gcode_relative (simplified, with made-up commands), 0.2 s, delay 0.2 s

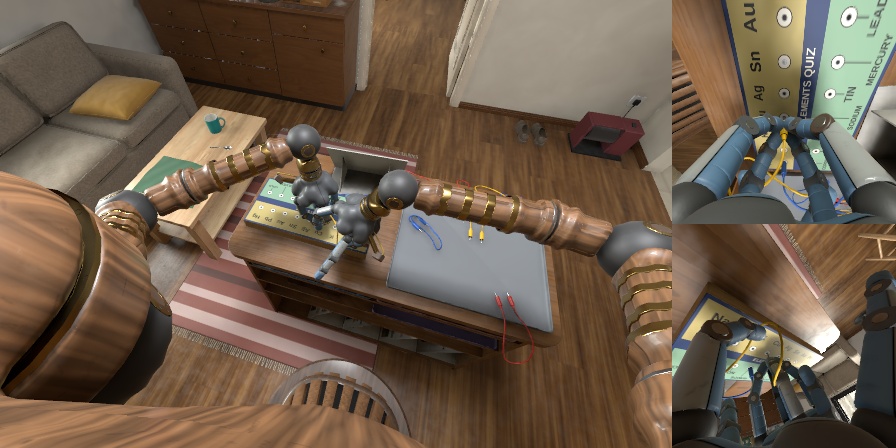R 504 162 120, -1 50 -87, -1 87 50, 75, tips 0 -48 178, 135 0 167, 0 47 178, -138 0 165. L 579 227 78, -3 -13 -99, 70 71 -11, 6, tips 0 13 178, 12 -1 179, 0 -13 178, -13 1 178. Base. Camera 105 23 811, 52 17 -83, 31 -95 0

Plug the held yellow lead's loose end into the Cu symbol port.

T1 G91 G1 X0.0 Y0.0 Z0.0 A0.0 B0.0 C0.0 S118.9
T1 M100 (ring) -1.7 0.0 -1.1
T2 G91 G1 X-0.4 Y0.4 Z-3.5 A0.0 B0.0 C0.0 S0.0
